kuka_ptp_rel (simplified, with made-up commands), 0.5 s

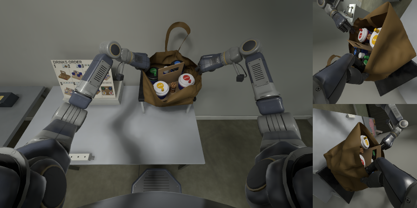R joints 44 63 -51 64 87 -81 -103, 626 -244 429, 53 8 -84, -15 99 0, 0, tips 15 40 125, 23 48 125, 6 49 126, -11 42 56, -22 42 51. L joints 22 59 -48 69 65 -67 -76, 655 70 421, 54 0 -84, 0 100 0, 0, tips 17 -44 123, 25 -50 126, 6 -45 124, -10 -43 56, -22 -42 51. Torso joints 834. Base. Head 0 56. Camera 109 -1 883, 56 0 -83, 0 -100 0

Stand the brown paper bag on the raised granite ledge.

R: PTP_REL {A1 -14.41, A2 9.07, A3 3.56, A4 -27.94, A5 2.97, A6 4.99, A7 -13.88}
L: PTP_REL {A1 -9.47, A2 9.40, A3 4.69, A4 -27.29, A5 6.97, A6 6.60, A7 -17.18}
SET_torso({t1 1.5})
